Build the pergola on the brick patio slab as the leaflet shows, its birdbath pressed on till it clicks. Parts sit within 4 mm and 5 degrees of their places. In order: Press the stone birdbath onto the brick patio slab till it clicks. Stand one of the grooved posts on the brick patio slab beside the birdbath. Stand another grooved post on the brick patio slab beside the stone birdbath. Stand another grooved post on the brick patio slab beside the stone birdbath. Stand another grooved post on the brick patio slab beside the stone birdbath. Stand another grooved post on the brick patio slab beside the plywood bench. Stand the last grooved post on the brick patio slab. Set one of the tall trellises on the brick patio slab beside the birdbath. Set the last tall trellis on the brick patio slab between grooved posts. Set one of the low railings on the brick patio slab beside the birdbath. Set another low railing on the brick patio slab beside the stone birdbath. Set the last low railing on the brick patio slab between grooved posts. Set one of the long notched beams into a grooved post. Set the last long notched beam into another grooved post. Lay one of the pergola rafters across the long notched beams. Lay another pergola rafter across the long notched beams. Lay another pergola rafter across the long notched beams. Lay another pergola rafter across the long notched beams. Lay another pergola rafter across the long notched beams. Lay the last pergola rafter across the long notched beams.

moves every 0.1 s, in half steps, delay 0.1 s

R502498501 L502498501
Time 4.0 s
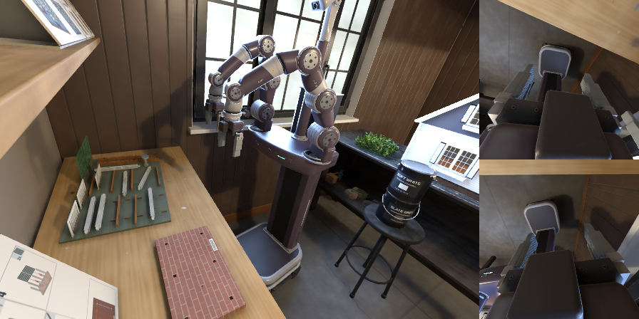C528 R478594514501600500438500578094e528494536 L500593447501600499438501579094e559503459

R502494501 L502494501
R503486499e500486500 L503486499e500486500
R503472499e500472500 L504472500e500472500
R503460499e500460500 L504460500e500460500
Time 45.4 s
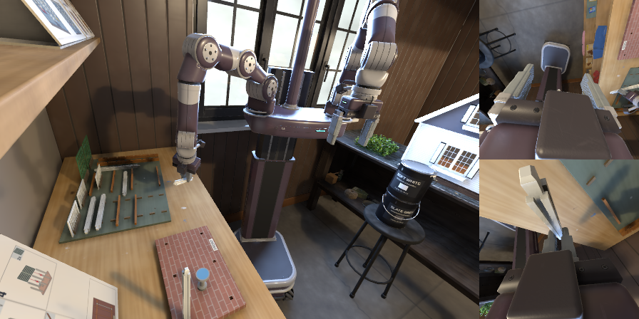C528 R461627439493594533405484527013e474504428 L587554398501600500401501486094e607463455

R557490396470518512500
R555494396469518514500
R556496398471518515500
R557496396470518517500
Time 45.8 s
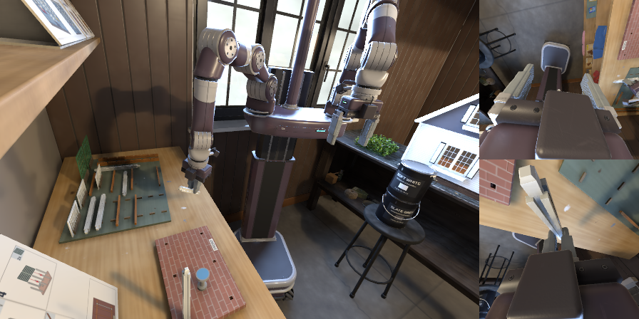C528 R474625415487598513412483545013e492500419 L587554398501600500401501486094e607463455

R557496396470518517500
R557494396470518517500
R557494396470518517500
R554494397470518517500e571526485
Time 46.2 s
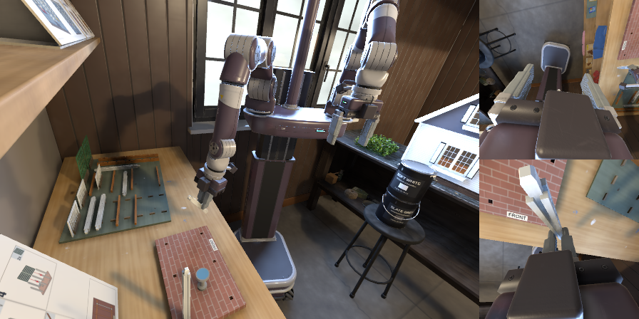C528 R484625396477597498420482557013e505503418 L587554398501600500401501486094e607463455

R555492396470518517500e569532484 Le501500498
R557492396470518517500
R557492396472518518500
R556492398472518518500
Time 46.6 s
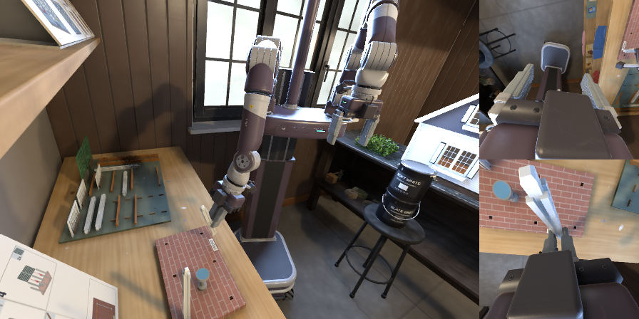C528 R496625373462591483432485572013e523511414 L587554398501600500401501486094e607463455

R556490398470518517500
R557492401470518517500
R556494403472518518500
R552498407473516516500
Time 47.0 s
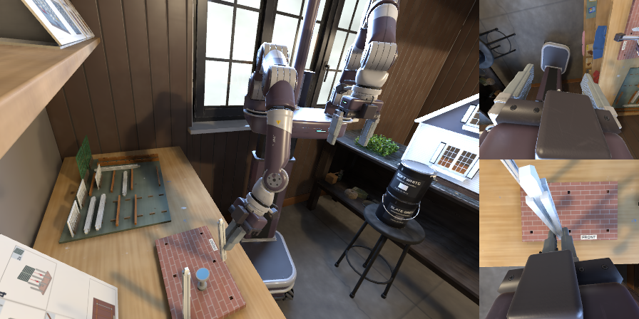C528 R505624355449582474443490581013e532520411 L587554398501600500401501486094e607463455

R543508427478512514500
R530516450484508510500
R515512476491504505500
hold
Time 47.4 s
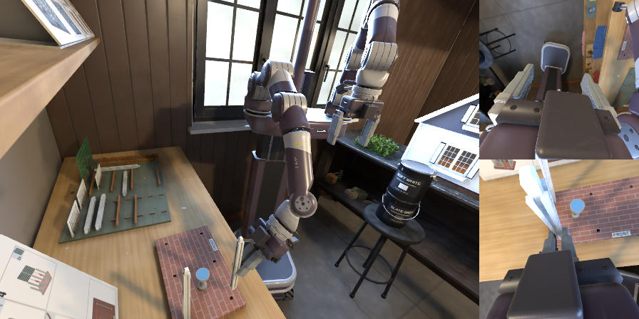C528 R514627338438572469452497588013e541538407 L587554398501600500401501486094e607463455

R502498501
hold
hold
R500506500497502501500
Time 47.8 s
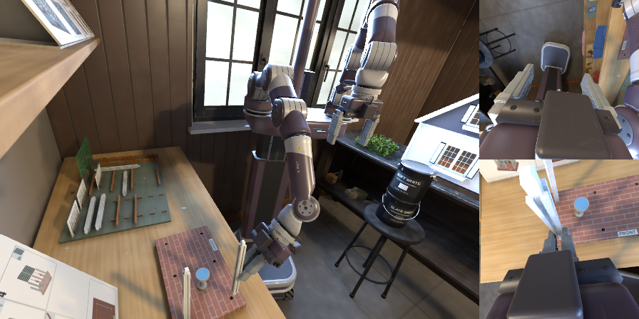C528 R514627338438572468452498588013e541539407 L587554398501600500401501486094e607463455

R497514501497506501500
R496514500
R492508498
hold
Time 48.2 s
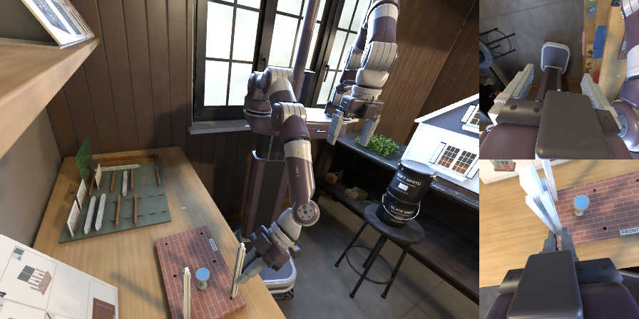C528 R514629337437571469455499589013e541542407 L587554398501600500401501486094e607463455

R497502501
R501510503
R501518503
R503520504
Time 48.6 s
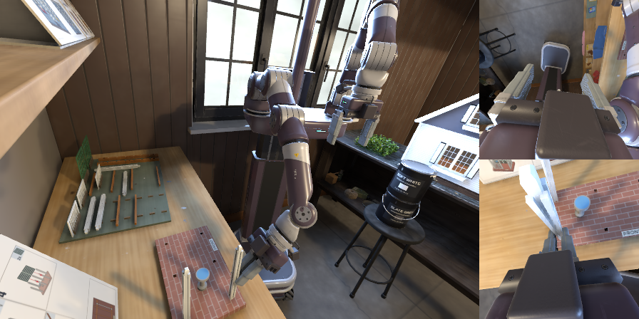C528 R513631337437571469455499589013e540545407 L587554398501600500401501486094e607463455

hold
R501500503
hold
R501500503501500498512
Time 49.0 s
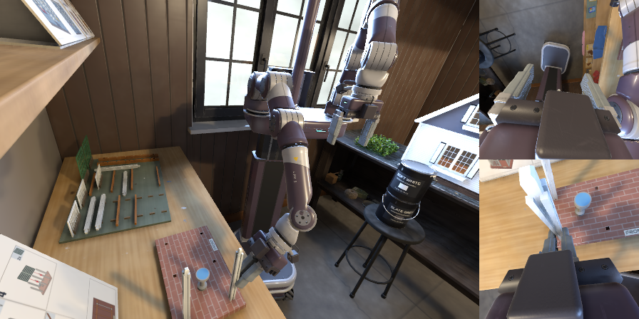C528 R513633337437571469455499589013e540546407 L587554398501600500401501486094e607463455

hold
R499498502500500500500
hold
R502494505
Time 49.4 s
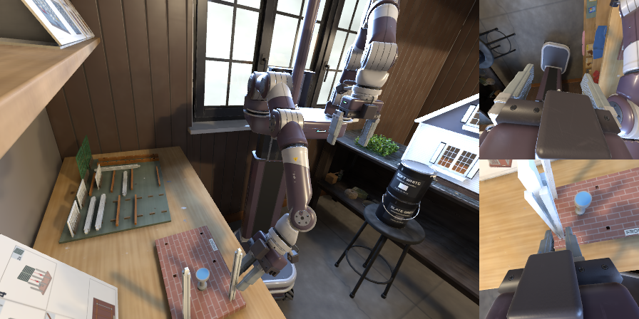C528 R513633337437571469455499589025e540547407 L587554398501600500401501486094e607463455

R519478511
R531462519501498498500
R527454532504494495500
R510458549511488492503
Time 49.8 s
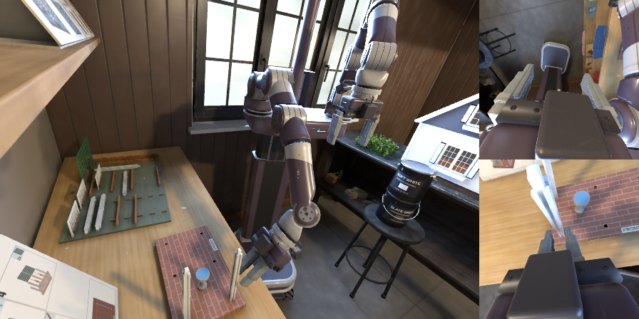C528 R517629339438572468453499588025e542537408 L587554398501600500401501486094e607463455

R474472565519480482500
R443486579526472477500
R426494587531468472500
R425496589532466473500e413418510 Le498502499
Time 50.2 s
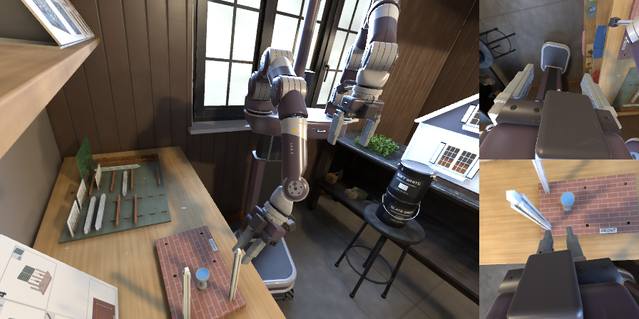C528 R512624351450581469441495581028e536522411 L587554398501600500401501486094e607463455

R426496591532466473500
R427496594533468476500
R427498596536468479500
R425500595539468483500
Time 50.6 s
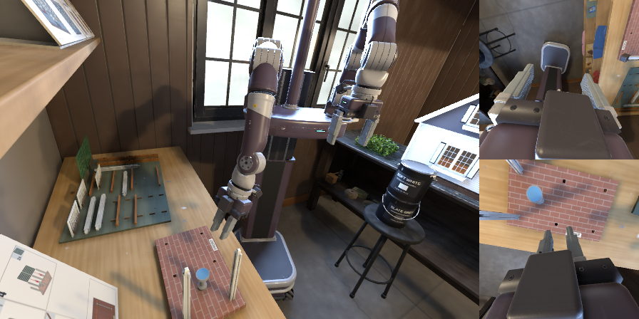C528 R495623371476595481421492560028e513504413 L587554398501600500401501486094e607463455

R424500597540468486500
R425500600542466486500
R425500600541466488500
R425500600541466488500
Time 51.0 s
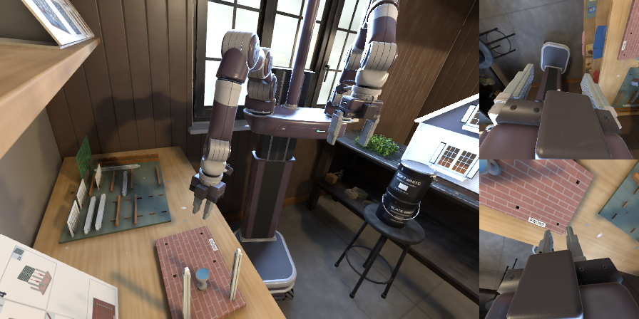C528 R479623390488599504408487536028e496501413 L587554398501600500401501486094e607463455

R423500599541466493500
R420500595541468497500
R416502595543468502500
R417506594543466507500
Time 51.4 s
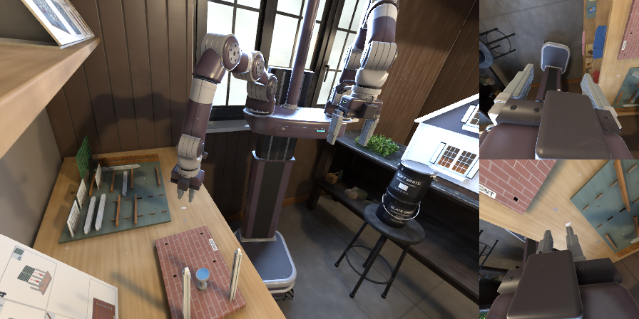C528 R465623407490596525402486513028e487504417 L587554398501600500401501486094e607463455

R417508594541466511500
R415506593541466512500
R416504591541466512500
R421504584538468513500
